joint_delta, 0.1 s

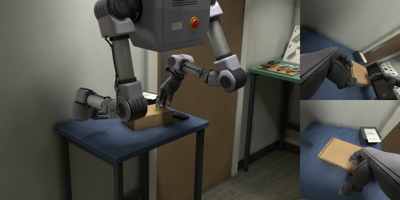R joints -33 5 132 17 -77 26, 241 -218 117, -26 44 -86, 91 -19 -37, 83, tips 15 -2 124, 25 96 126, 5 96 125, -15 99 121, -37 88 109. L joints -20 -1 109 71 -68 12, 311 29 141, -24 -96 -17, -95 19 26, 36, tips 15 -21 125, 23 -72 126, 5 -72 125, -13 -72 122, -33 -72 110. Torso joints 645. Base. Camera -1146 1102 796, 71 -63 -33, -66 -75 0

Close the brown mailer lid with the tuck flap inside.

R498514538507473525483t500510500i499490500m500490500r501488500l502492500 L500500500500500500499t500500500i500500499r500501500l500500500 B500500500
